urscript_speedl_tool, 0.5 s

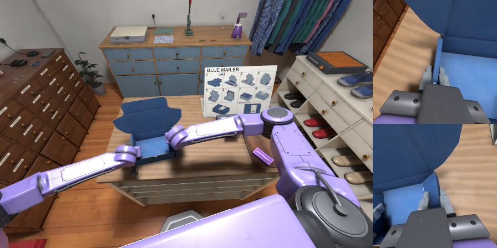R -66 606 395, -18 81 56, 97 6 22, 27. L -279 653 341, -23 80 55, 97 12 22, 18. Base. Head -16 52. Camera 1536, 0 79 62, 100 0 0

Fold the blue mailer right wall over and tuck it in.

speedl(in_tool([-0.030, 0.015, 0.042, -0.16, 0.05, -0.11]), a=5) # right
rq_move(208) # right
speedl(in_tool([0.000, 0.000, 0.000, 0.00, 0.00, 0.00]), a=5) # left
rq_move(216) # left
set_base([0.000, 0.000, 0.000])
set_head([0.00, 0.00])
